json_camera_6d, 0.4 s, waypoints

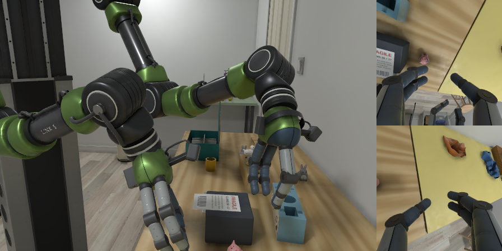R -15 171 394, 36 87 -34, -19 -29 -94, 32, tips 0 -25 146, 12 24 146, -12 24 147. L 144 119 478, -13 99 8, 17 10 -98, 43, tips 0 31 146, 12 -30 146, -12 -30 146. Base. Camera 423, 1 -97 -24
{"right": {"position": [-0.015, 0.171, 0.394], "rotation": [0.912, -0.406, -0.056, -0.188, -0.294, -0.937], "gripper": 0.032, "thumb": [0.000, -0.025, 0.146], "index": [0.012, 0.024, 0.146], "middle": [-0.012, 0.024, 0.147]}, "left": {"position": [0.144, 0.119, 0.478], "rotation": [0.976, 0.116, 0.186, 0.175, 0.104, -0.979], "gripper": 0.043, "thumb": [0.000, 0.031, 0.146], "index": [0.012, -0.030, 0.146], "middle": [-0.012, -0.030, 0.146]}, "base": [0.000, 0.000, 0.000]}

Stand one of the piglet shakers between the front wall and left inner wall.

{"right": {"position": [-0.015, 0.171, 0.394], "rotation": [0.912, -0.406, -0.055, -0.188, -0.294, -0.937], "gripper": 0.031, "thumb": [0.000, -0.024, 0.145], "index": [0.012, 0.024, 0.147], "middle": [-0.012, 0.023, 0.147]}, "left": {"position": [0.104, 0.193, 0.523], "rotation": [0.973, 0.141, 0.182, 0.148, 0.224, -0.963], "gripper": 0.044, "thumb": [0.000, 0.030, 0.146], "index": [0.012, -0.030, 0.147], "middle": [-0.012, -0.029, 0.147]}, "base": [0.000, 0.000, 0.000]}
